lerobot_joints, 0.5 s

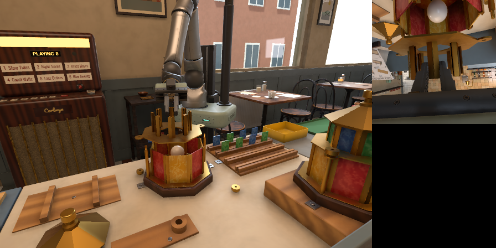R joints -15 16 -5 136 146 35 -160, 545 160 204, 75 44 -50, -51 86 0, 17. Torso joints 535. Base. Camera 1059 485 362, -84 -45 -32, -46 89 -2
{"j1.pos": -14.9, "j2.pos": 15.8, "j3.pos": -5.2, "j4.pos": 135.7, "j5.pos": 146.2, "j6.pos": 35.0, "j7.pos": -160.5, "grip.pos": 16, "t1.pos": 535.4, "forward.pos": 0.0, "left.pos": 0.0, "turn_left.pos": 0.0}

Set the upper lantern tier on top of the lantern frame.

{"j1.pos": -22.0, "j2.pos": 17.1, "j3.pos": -10.9, "j4.pos": 139.1, "j5.pos": 151.2, "j6.pos": 39.6, "j7.pos": -163.3, "grip.pos": 0, "t1.pos": 535.6, "forward.pos": 0.0, "left.pos": 0.0, "turn_left.pos": 0.0}
